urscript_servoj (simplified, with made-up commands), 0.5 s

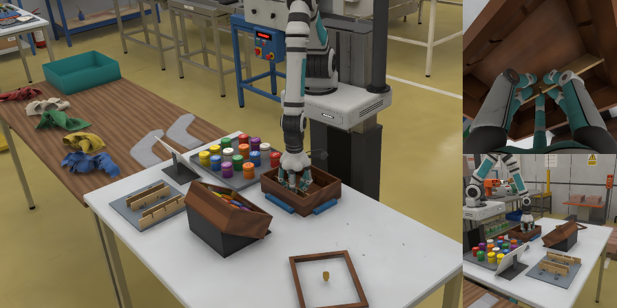R joints -28 28 133 -1 20 34, 390 174 41, 0 -1 -100, 100 -9 0, 27, tips 0 -22 146, 22 -6 147, 12 17 147, -12 17 147, -22 -6 147. Torso joints 758. Base. Camera 1522 1267 1044, -55 -69 -48, -75 66 -10
servoj([-0.4863, 0.4803, 2.3139, -0.0152, 0.3488, 0.5939])
rq_move(211)
set_thumb([0.000, -0.022, 0.146])
set_index([0.022, -0.006, 0.147])
set_middle([0.012, 0.017, 0.147])
set_ring([-0.012, 0.017, 0.147])
set_little([-0.022, -0.006, 0.147])
set_torso([0.758])
set_base([0.000, 0.000, 0.0000])

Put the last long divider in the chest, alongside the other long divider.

servoj([-0.4405, 0.3171, 2.3088, -0.0119, 0.5165, 0.4641])
rq_move(230)
set_thumb([0.000, -0.016, 0.144])
set_index([0.011, -0.004, 0.143])
set_middle([0.006, 0.009, 0.143])
set_ring([-0.006, 0.009, 0.143])
set_little([-0.011, -0.003, 0.143])
